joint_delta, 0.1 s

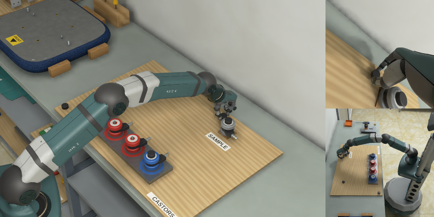R joints -18 56 56 31 0, 778 252 37, 0 0 -100, 95 31 0, 11, tips 15 28 124, 15 63 125, 7 44 71. Torso joints 478. Base. Camera 174 -992 1264, 22 72 -66, 96 -29 0

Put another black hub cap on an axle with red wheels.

R494397669435500489t501513496i502486496m500500498 B500500500
